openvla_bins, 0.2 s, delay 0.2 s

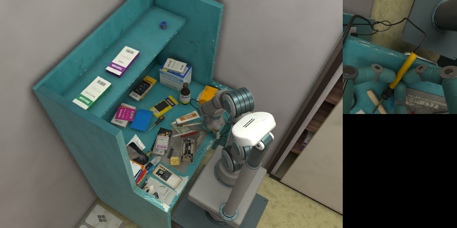R 244 107 1931, 0 54 84, -66 63 -40, 14, tips 0 -19 160, 14 9 160, -12 7 160. Camera 1677, -1 -54 -84

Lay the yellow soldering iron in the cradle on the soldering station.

128 127 127 128 128 128 0 128 128 128 128 128 128 128 128 128
